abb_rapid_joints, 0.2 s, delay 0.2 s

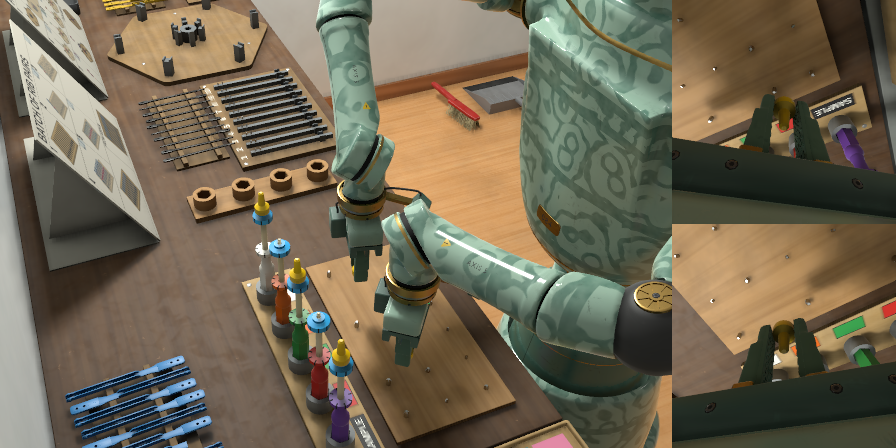R joints 114 9 -127 95 -93 64 -105, 467 -39 866, 0 0 -100, 27 96 0, 21. L joints 91 34 -98 103 109 -95 59, 474 134 868, 1 0 -100, 64 77 0, 21. Torso joints 293. Base. Camera 829 732 1706, -29 -69 -66, -92 39 0
T_ROB_R: MoveAbsJ [113.8,8.8,-127.3,95.0,-93.3,64.0,-104.9], vmax, fine, tool0;
T_ROB_R: g_MoveTo 20.8;
T_ROB_L: MoveAbsJ [91.3,33.7,-97.6,102.7,109.4,-95.3,59.2], vmax, fine, tool0;
T_ROB_L: g_MoveTo 20.6;
Set_torso [293.2];
Set_base [0.0,0.0,0.0];

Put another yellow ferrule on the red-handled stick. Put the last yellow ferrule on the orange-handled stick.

T_ROB_R: MoveAbsJ [120.3,11.5,-124.5,85.8,-85.6,75.2,-122.4], vmax, fine, tool0;
T_ROB_R: g_MoveTo 14.8;
T_ROB_L: MoveAbsJ [104.1,26.8,-100.5,90.6,124.7,-98.3,94.2], vmax, fine, tool0;
T_ROB_L: g_MoveTo 14.9;
Set_base [0.2,0.0,0.0];
